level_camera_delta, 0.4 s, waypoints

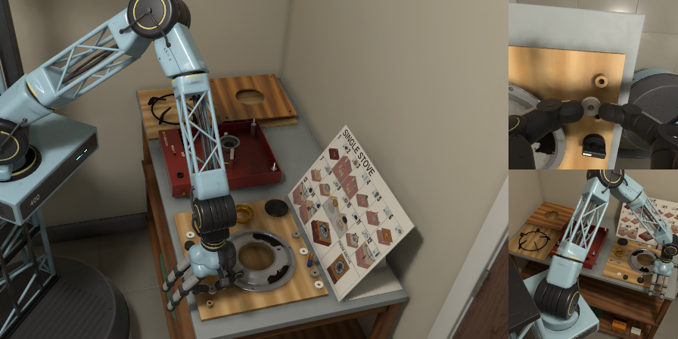R -16 1200 906, 0 100 -1, -95 0 -30, 16, tips 0 -23 158, 30 110 167, 0 16 161, -30 110 167. Base. Camera 1247, 5 65 75, 100 -8 0

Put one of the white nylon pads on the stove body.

R454473646500480500485t500502499i500501500m500497498r500500500
